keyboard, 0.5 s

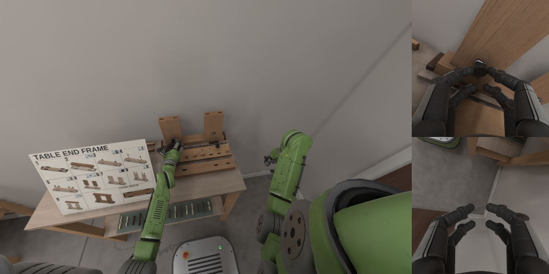R 350 639 357, 7 99 16, -42 -11 90, 20, tips 19 -18 147, 18 18 146, -18 18 147, -18 -18 147. L -176 626 496, -1 22 98, 80 -58 13, 22, tips 18 19 146, 18 -19 146, -18 -13 146, -18 13 146. Base. Camera 1553, 0 75 66, 100 0 0

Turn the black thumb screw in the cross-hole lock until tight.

R> x1 L> a3 f2 k3 j16 x19 thumb 0 -19 -11 index 0 24 -17 middle 0 23 -16 ring 0 -23 -15
